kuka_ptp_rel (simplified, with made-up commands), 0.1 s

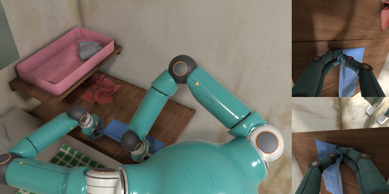R joints 138 6 -113 108 -81 67 169, 327 32 846, 29 -34 -89, -59 67 -45, 0, tips 0 -8 145, 12 5 146, -12 5 146. L joints 64 71 -51 114 -106 60 9, 506 194 847, 31 -33 -89, 60 -66 45, 0, tips 0 8 145, 12 -5 146, -12 -4 147. Torso joints 441. Base. Camera -352 259 1848, 70 -22 -68, -29 -96 2

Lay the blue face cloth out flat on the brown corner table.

R: GRIP(16.2)
R: SET_thumb({thumb_x 0.0, thumb_y -2.5, thumb_z 0.6})
R: SET_index({index_x 0.0, index_y 2.6, index_z 0.3})
R: SET_middle({middle_x 0.0, middle_y 2.4, middle_z 0.5})
L: GRIP(15.7)
L: SET_thumb({thumb_x 0.0, thumb_y 2.4, thumb_z 0.5})
L: SET_index({index_x 0.0, index_y -2.7, index_z 0.6})
L: SET_middle({middle_x 0.0, middle_y -3.0, middle_z 0.0})
